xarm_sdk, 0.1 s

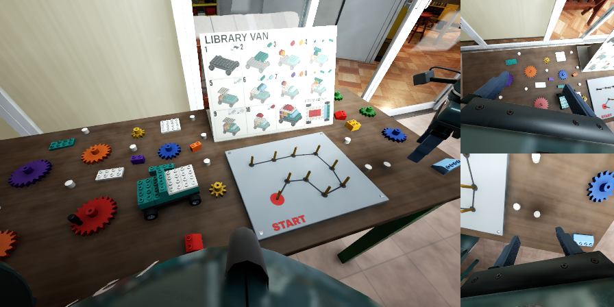R 447 -420 98, 0 1 -100, 72 -69 0, 73. L 368 401 340, 56 1 -83, 0 -100 -1, 110. Base. Head 4 46. Camera 110 5 398, 70 4 -72, 6 -100 0
right.set_servo_cartesian([447.5, -419.7, 97.8, -179.8, -0.4, 46.3])
right.set_gripper_position(564)
left.set_servo_cartesian([368.5, 401.4, 340.3, -179.4, -34.3, -0.3])
left.set_gripper_position(850)
base.move(0.0, 0.0, 0.0)
head.move(3.5, 45.9)

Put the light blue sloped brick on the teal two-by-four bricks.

right.set_servo_cartesian([456.8, -474.1, 97.8, -180.2, 0.0, 39.8])
left.set_servo_cartesian([368.6, 401.4, 340.2, -179.3, -34.3, -0.3])
head.move(3.4, 45.9)
